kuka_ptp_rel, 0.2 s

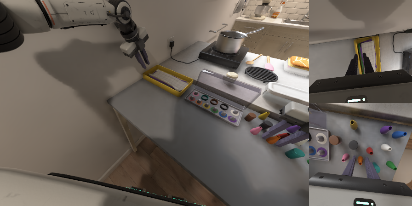R joints 112 80 -116 107 -87 85 -124, 398 -428 17, 0 0 -100, -50 -86 0, 36. L joints 114 25 -117 65 -67 60 -86, 678 159 141, 39 -19 -90, 77 -46 43, 20. Torso joints 337. Base. Head 10 48. Camera 148 14 425, 66 12 -74, 17 -98 0

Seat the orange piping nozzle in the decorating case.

R: PTP_REL {A1 -0.39, A2 0.12, A3 -0.02, A4 0.04, A5 -0.21, A6 -0.36, A7 -0.06}
